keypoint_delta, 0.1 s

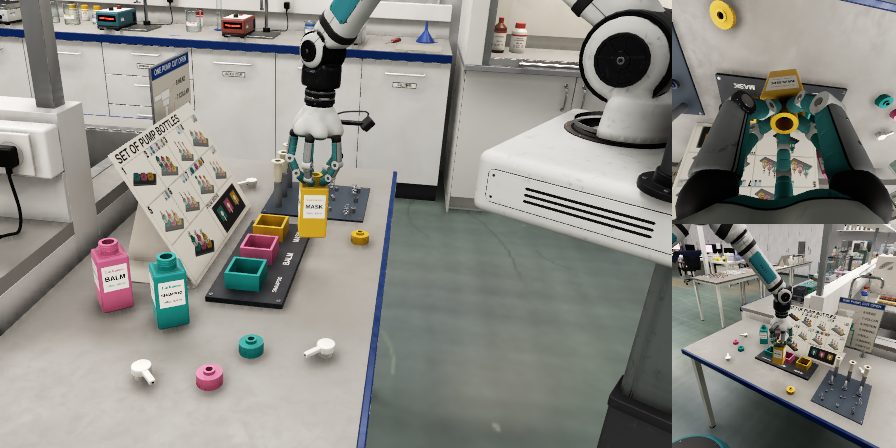R -27 442 1188, -4 100 -4, -80 -6 -60, 24, tips 0 -19 145, 19 -7 145, 12 17 146, -13 16 146, -19 -5 146. Base. Camera 633, 2 42 91, 100 -4 0

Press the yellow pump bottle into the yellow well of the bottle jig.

R473494543483499487504499508t500528480i462516466m475466465r527467465l541510465 B500500500
